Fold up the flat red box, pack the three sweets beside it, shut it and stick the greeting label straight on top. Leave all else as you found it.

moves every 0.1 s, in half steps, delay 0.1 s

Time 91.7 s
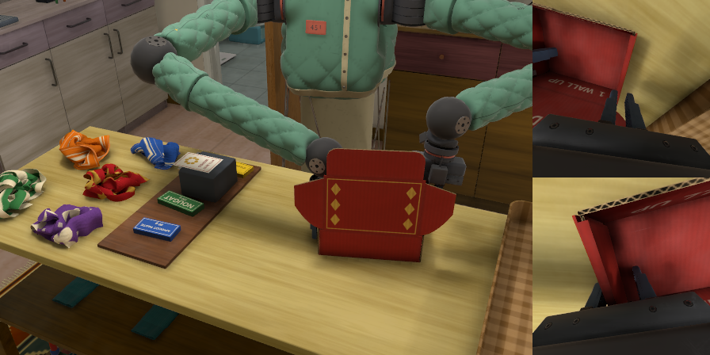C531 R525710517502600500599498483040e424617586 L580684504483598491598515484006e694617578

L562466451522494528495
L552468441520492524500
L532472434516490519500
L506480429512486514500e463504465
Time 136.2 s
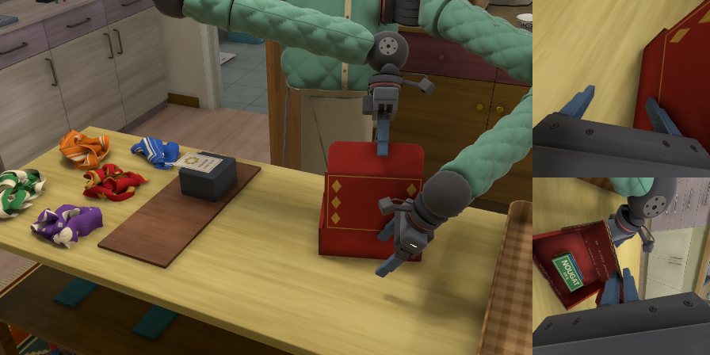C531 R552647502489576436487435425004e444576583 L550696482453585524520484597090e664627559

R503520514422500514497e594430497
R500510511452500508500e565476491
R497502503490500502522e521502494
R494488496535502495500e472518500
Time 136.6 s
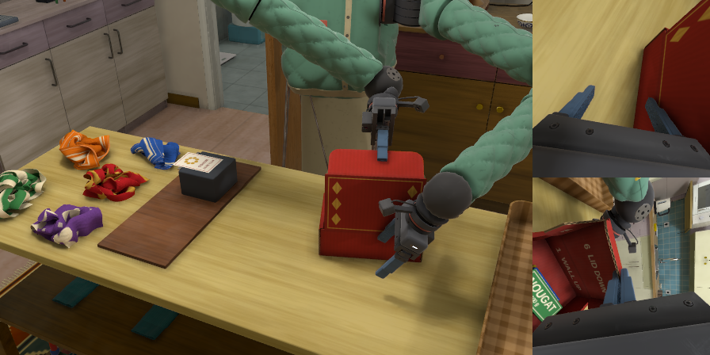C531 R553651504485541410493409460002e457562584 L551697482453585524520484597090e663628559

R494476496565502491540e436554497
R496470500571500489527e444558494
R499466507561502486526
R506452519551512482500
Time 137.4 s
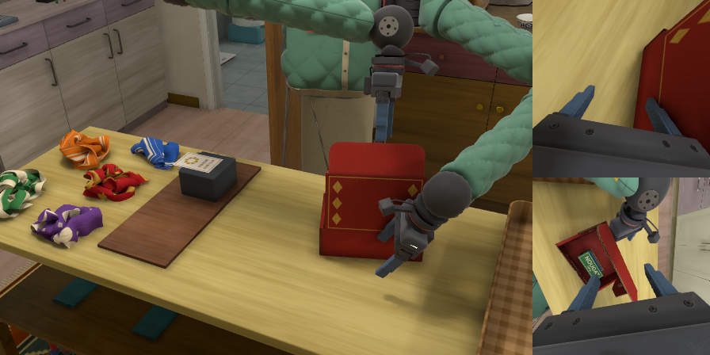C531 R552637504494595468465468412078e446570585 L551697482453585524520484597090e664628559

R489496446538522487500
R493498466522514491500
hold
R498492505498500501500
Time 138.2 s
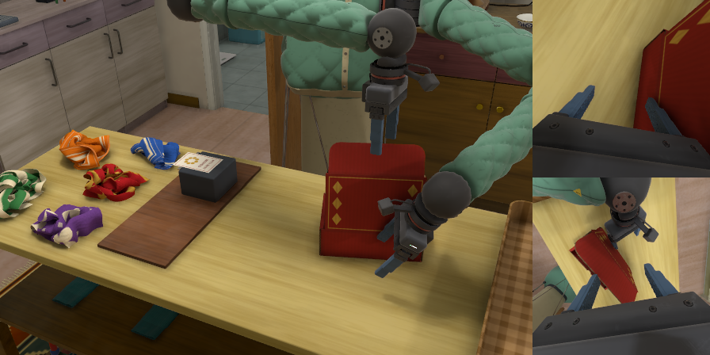C531 R551637495499600491451491413078e452577580 L550697482453585524520484596090e663627559

L496498501
R501498502
hold
hold
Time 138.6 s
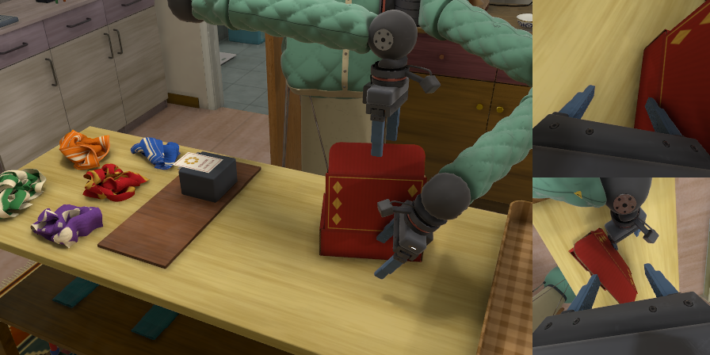C531 R551637494498600491451491413078e453578580 L550697482454585525520483596090e663628559

hold
R498508505498500501500 L499496503
R497522510496500500500
R499526520
R502526532
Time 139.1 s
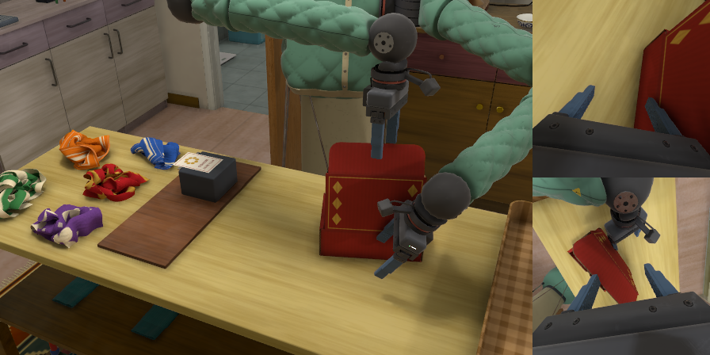C531 R551640495498599490451490413078e452579580 L550697482453585525520483596090e663628559

R502536538501498502500
R504546537
R503556529502500499500
R500560517e506540489
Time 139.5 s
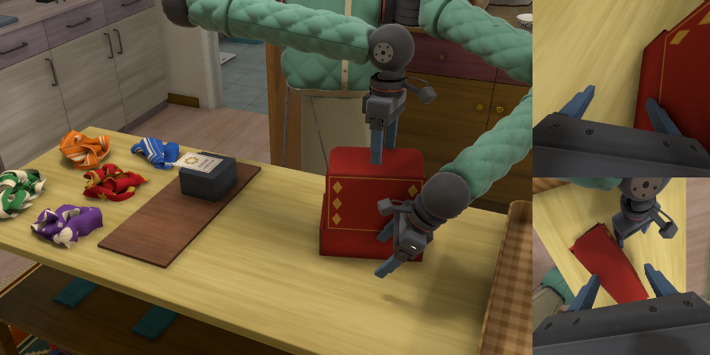C531 R552647502498599490452490413078e449581580 L550697482453585524520483596090e663628559

R499560507e511536489
R497552499
R497532499
hold
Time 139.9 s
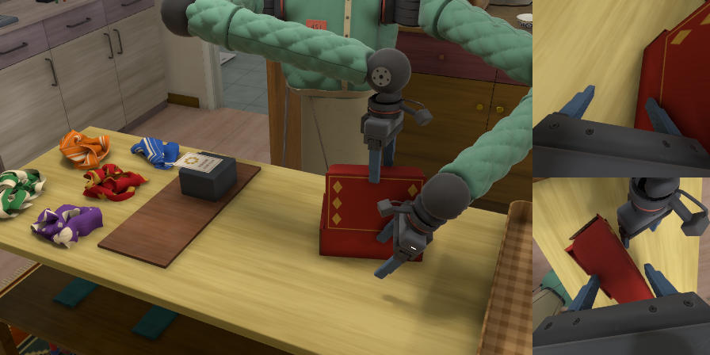C531 R552659503499600491451491413079e449586579 L550697482454585525520483596090e663628559

hold
R497498503501500502493
hold
R498498501
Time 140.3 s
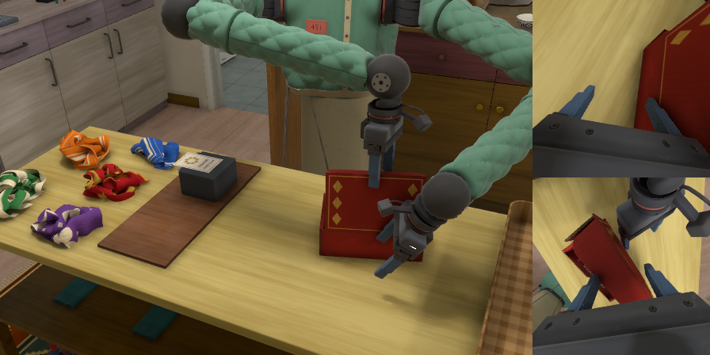C531 R552661503499600491451491413079e449587579 L550697482453585524520483596090e663628559

R496498500498500501493
hold
R496496501500500500493
hold
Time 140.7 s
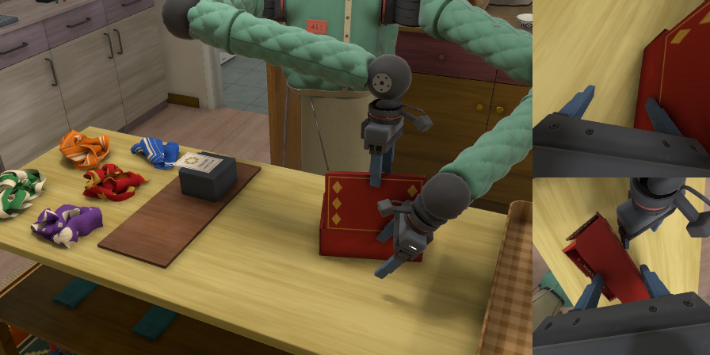C531 R552661503498600491452491413065e449587579 L550697482453585525520483596090e663628559

R499498503498500501496
hold
hold
hold
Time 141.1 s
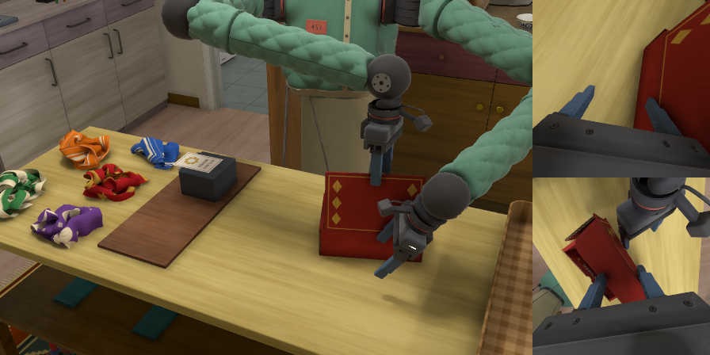C531 R552661503498600491452491413055e449587579 L550697482454585524520483596090e663628559

hold
R502504527496488501500
R506512552493476503500
R504526559490470506500
R504540554490470506500
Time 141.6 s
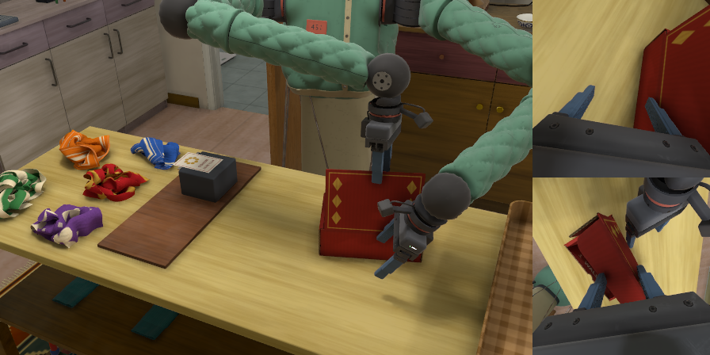C531 R553662508498599488459489409055e447587580 L550697482453585525520483596090e663628559

R506550547491470506500
R503554540492472507500
R503556533491480506500
R503554529491490504500
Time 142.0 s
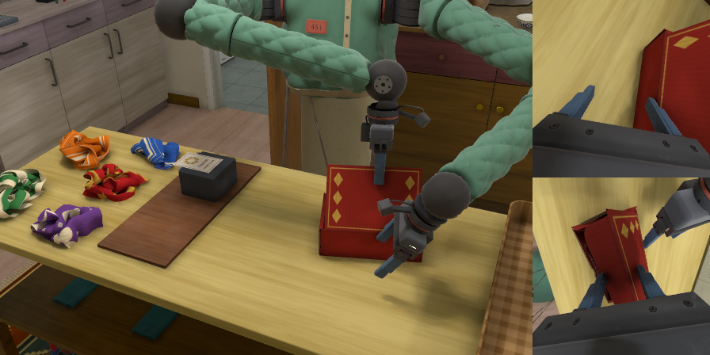C531 R555671517497598480480480404055e444588580 L550697482454585524520483596090e663628559

R501552523490496502500
R499550520492498501500
R500542515502500499500
R500530515513500499500
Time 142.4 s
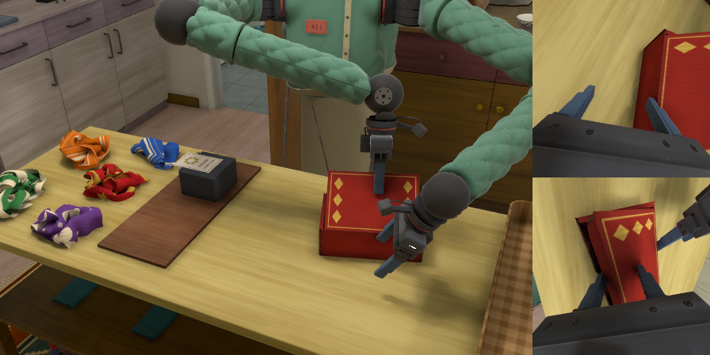C531 R555681522496596473485473405055e444591580 L550697482453585524520483596090e663628559

R501522523519500499500e506532493
R502520532523500497500e504534494
R502522532523500497500e506538493
R501526525522500496500e508542493
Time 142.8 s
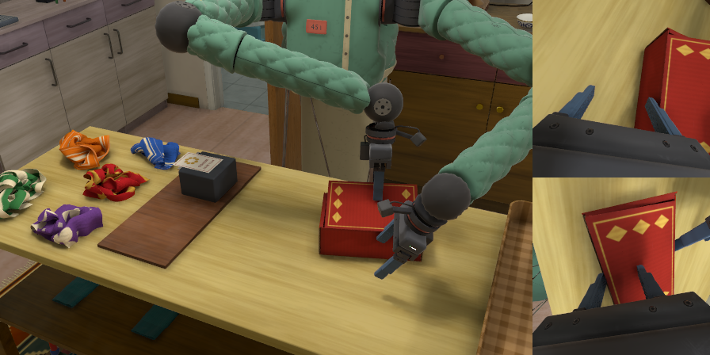C531 R556686526497599483485483403055e444595579 L550697482453585525520483596090e663628558

R500526517516500498500e508542493
R500524511513500499500e512538493
R500516506508500499500
hold
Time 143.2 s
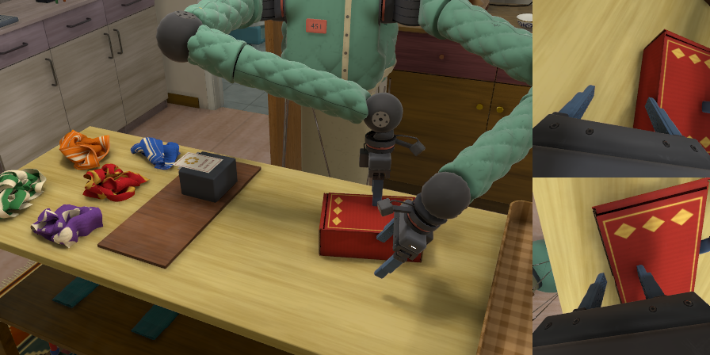C531 R556692529499600495484495401055e444601578 L550697482453585524520483596090e663627559

hold
hold
R486478508504498499500 L506484498497500493493
R468456513506496498500 L512470493492500486500
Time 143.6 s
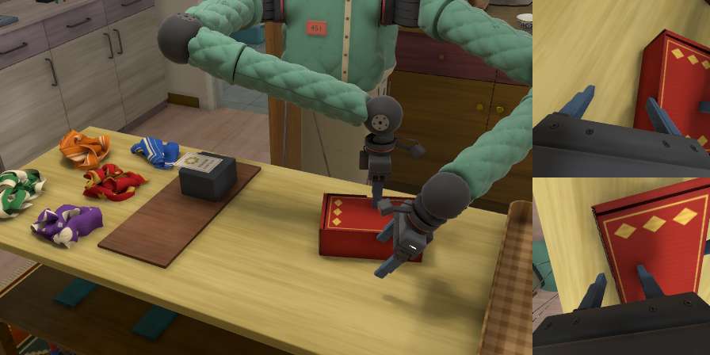C531 R556692529499600496484496401055e444601578 L550697482454585524520483596090e663628559

R442450523502488495500 L515452500487500477493
R421456534499482492496 L520444513484500472500
R408468539496478491500 L522440523483500468493
R407478542494476491493e400502551 L527450530483500468500e501444497
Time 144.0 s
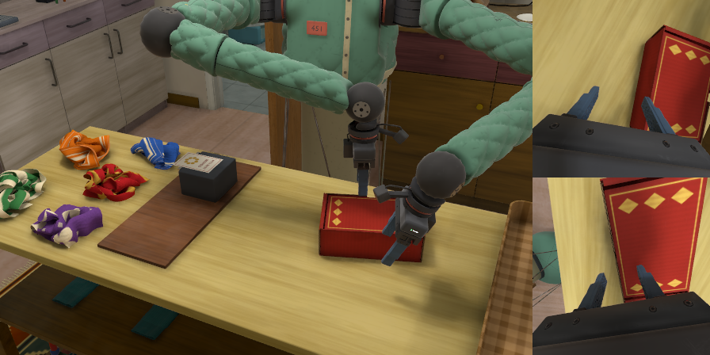C531 R545684533503600498492498400054e431598584 L554689482467593517518489598076e664619558

R407486542492474490493e398506558 L534462542483500468493e508448503
R410488540491472488493e399514564 L539476555486500469500e514460507
R409490543491472488493e395520572 L536484559489500472493e510470509
R405488542489474489493 L531484550490500476500
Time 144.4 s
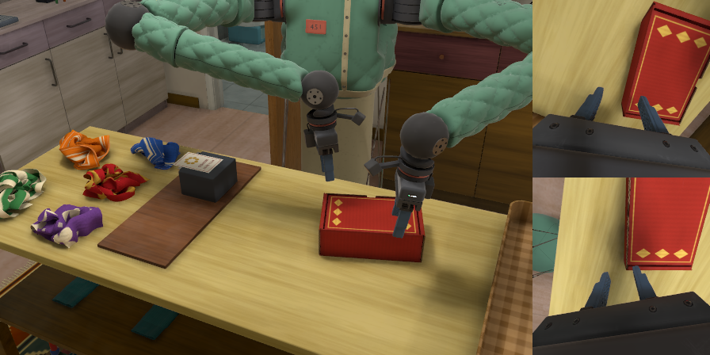C531 R526681542511599493511492401040e408598597 L561681490489599505516497599062e669606561

R406490544488474487493 L516490530494500485493
R405492542488474487493
R405494542487474488500e409524601 L499498503500500500493
R407494543484474487497e416524607 L499498503500500500500
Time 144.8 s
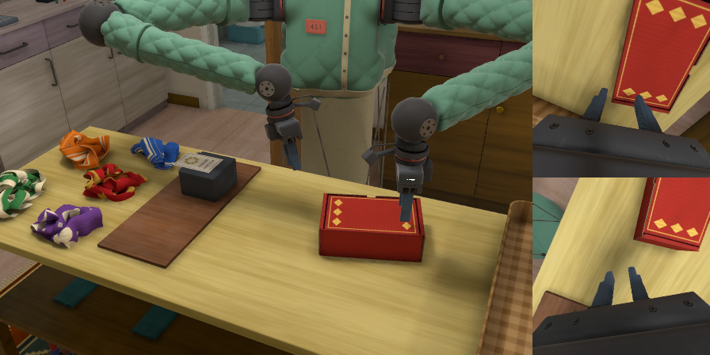C531 R506679551522597488529482406026e385601618 L565679497500600500516500599048e672602563

R409494543484476487500e419528614 L499496503500500500493
R407494543484476487500e425532620 L499496503
R407496543482474488500e435532623 L501498502500500500493
R409494541482474488496e442528624
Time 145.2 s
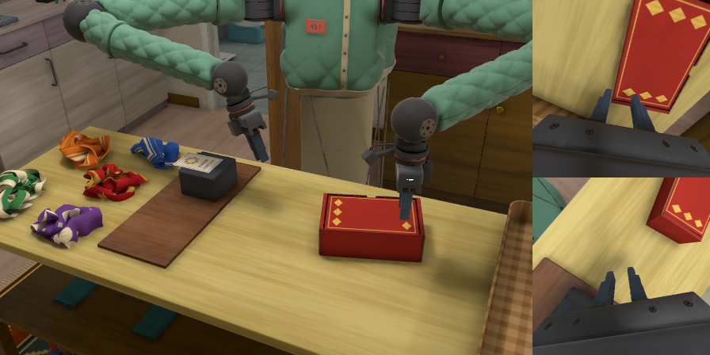C531 R486678560534592482543467416023e367606644 L565679497500600500516500599034e672602563

R411498542482476488500e452526623 L501498502500500500493
R409502543480478487500e457528629
R411506542478478487500e466526625 L501500502500500500493
R409504543476478488500e475522626
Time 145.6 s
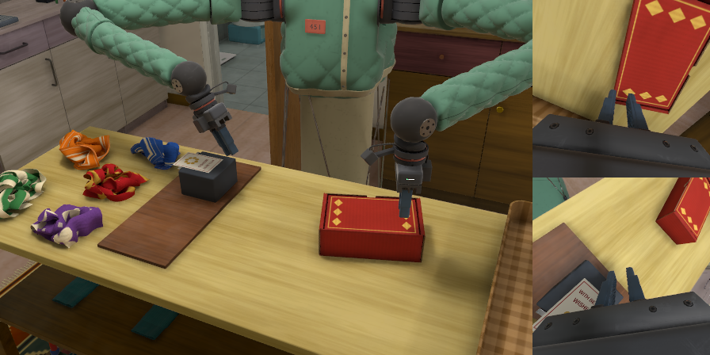C531 R467678569546585476553452431019e356611673 L565679497500600500516500599020e672602563

R411504542476478488500e484518616 L503498501500500500496
R410504540476478488500
R410506540476478488500 L503498501500500500497
R412508539476480488500
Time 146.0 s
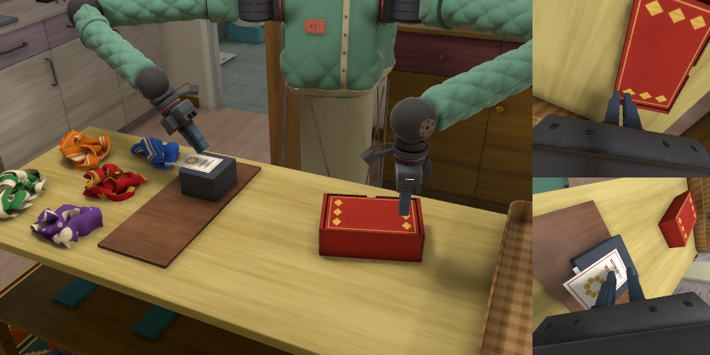C531 R447680578558576470558436450019e352615702 L565679497500600500516500599007e672602563

R422508537477482490500
R437510532480486493500
R464506519488492496500
hold
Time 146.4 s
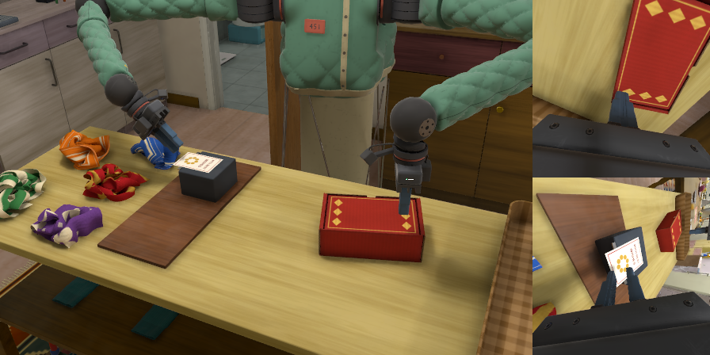C531 R430682586568565466557424469019e353616721 L564679497500600500516500599000e671602562

hold
hold
hold
R501496502
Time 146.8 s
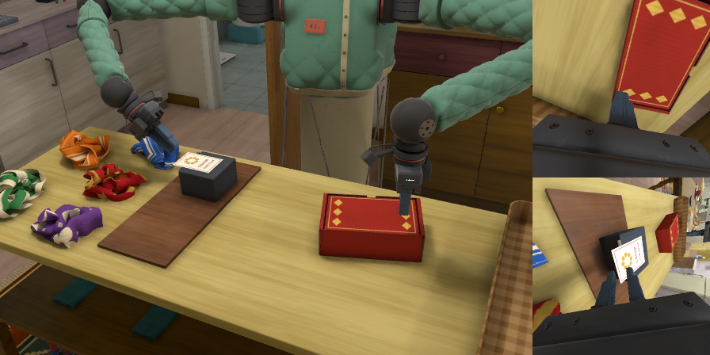C531 R428683586568564465557423471019e353616722 L564679497500600500516500599000e671602562

R501494504 L503496503
R503494503 L506494504
hold
hold
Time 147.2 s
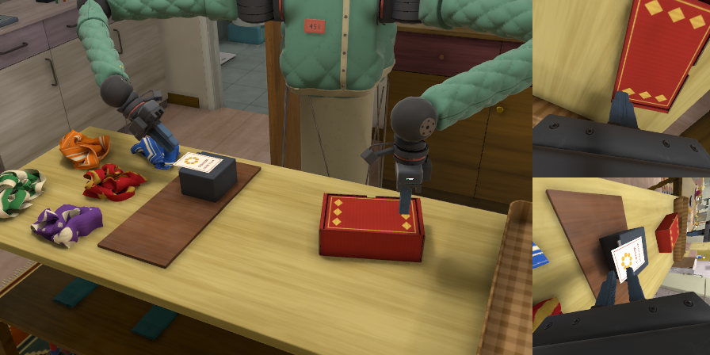C531 R428682586568564465557423471019e353616723 L565679497500600500516500599000e672602563

hold
R511514496
R521530487500498500500 L501498502
R528532484
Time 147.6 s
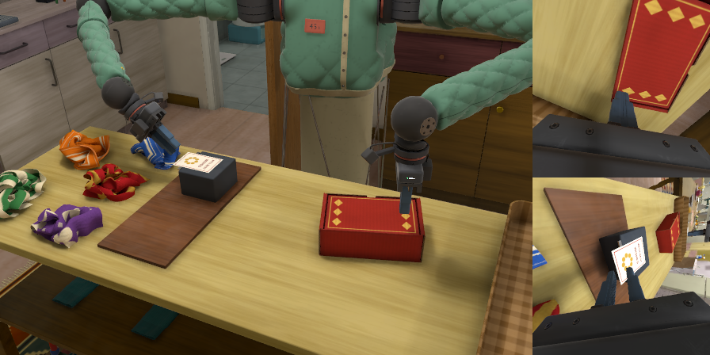C531 R430684585568564466557423471019e353616721 L565679497500600500516500599000e672602563

R527522487
R525506492
R519490494500500500495
R512482497
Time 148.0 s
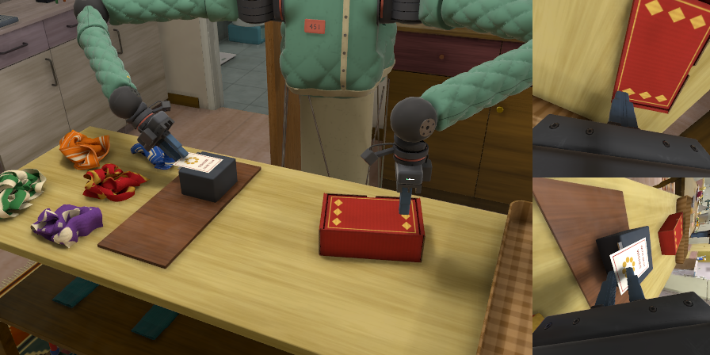C531 R434689583569564466558423471020e352618715 L565679497500600500516500599000e672602563

R512480497498500501495
R508488499498500501496
R503494501500500500497
R501496502
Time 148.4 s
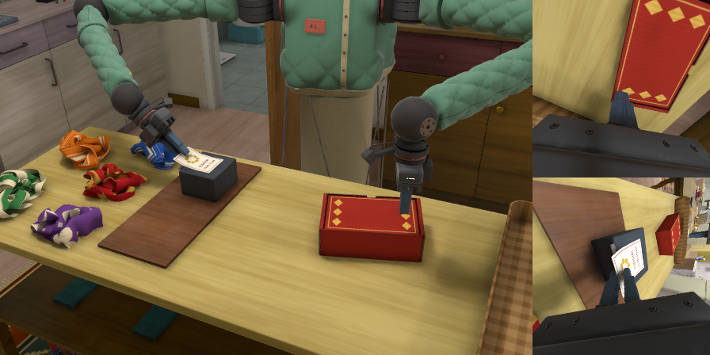C531 R436686582569564466558423472007e352617714 L565679497500600500516500599000e672602563

R501496502500500500497
hold
hold
hold
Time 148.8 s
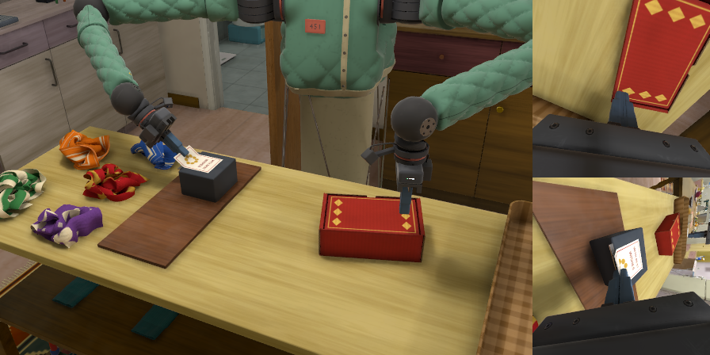C531 R436686582569564466557423472000e352617714 L565679497500600500516500599000e672602563

R501474502
R504448500
R510422498
R519410493500504500500
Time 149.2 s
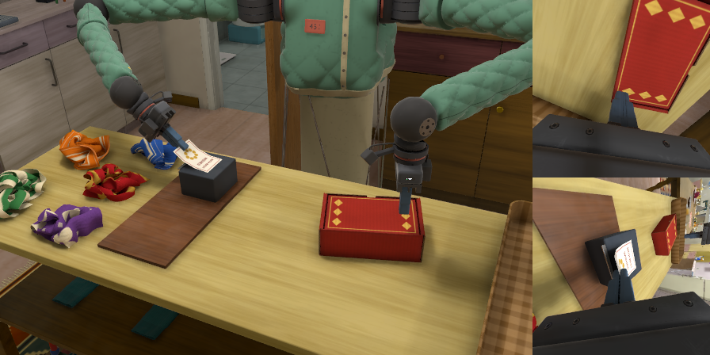C531 R437679582569564466557423471000e352617715 L565679497500600500516500599000e672602563

R540426482500510500500e496488469
R564456470500518500500e497492445
R582480458500524500500e499496423
R591496453500528500500e502500407
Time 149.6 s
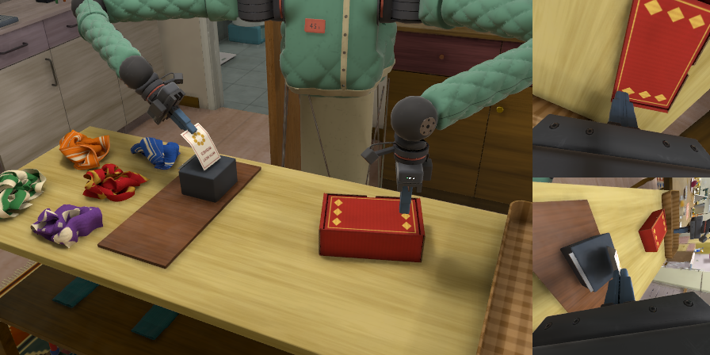C531 R446667576565564460554423466000e352614711 L565679497500600500516500599000e672602563

R592500455498528501500e505496399
R591500457498528501500
R591498457500528500500e515514386 Le489504494
R592500455499530498500e521528380 Le489502494
